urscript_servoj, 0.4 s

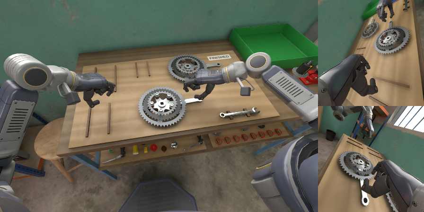R joints 75 71 -90 93 121 -61 -61, 456 -205 65, 4 34 -94, 38 87 33, 9, tips 31 35 109, 16 76 114, 6 43 84, -10 39 69, -21 39 60. L joints 52 55 -61 111 67 -88 -8, 451 144 101, 0 0 -100, -64 77 0, 19, tips 17 -23 106, 17 -71 108, 6 -44 74, -10 -40 66, -21 -39 60. Torso joints 507. Base. Camera 103 -11 536, 55 -8 -83, -15 -99 0
servoj([1.3008, 1.2421, -1.5696, 1.6168, 2.1204, -1.0652, -1.0654]) # right
rq_move(230) # right
set_thumb([0.031, 0.035, 0.109]) # right
set_index([0.016, 0.076, 0.114]) # right
set_middle([0.006, 0.043, 0.084]) # right
set_ring([-0.010, 0.039, 0.069]) # right
set_little([-0.021, 0.039, 0.060]) # right
servoj([0.9027, 0.9677, -1.0652, 1.9289, 1.1744, -1.5402, -0.1424]) # left
rq_move(204) # left
set_thumb([0.017, -0.023, 0.106]) # left
set_index([0.017, -0.071, 0.108]) # left
set_middle([0.006, -0.044, 0.074]) # left
set_ring([-0.010, -0.040, 0.066]) # left
set_little([-0.021, -0.039, 0.060]) # left
set_torso([0.507])
set_base([0.000, 0.000, 0.0000])

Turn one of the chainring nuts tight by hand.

rq_move(175) # right
set_thumb([0.058, 0.103, 0.074]) # right
set_index([0.025, 0.142, 0.099]) # right
set_middle([0.004, 0.153, 0.102]) # right
set_ring([-0.019, 0.144, 0.098]) # right
set_little([-0.041, 0.119, 0.089]) # right
set_ring([-0.010, -0.040, 0.065]) # left
set_little([-0.022, -0.040, 0.059]) # left
set_base([0.000, 0.000, 0.0001])
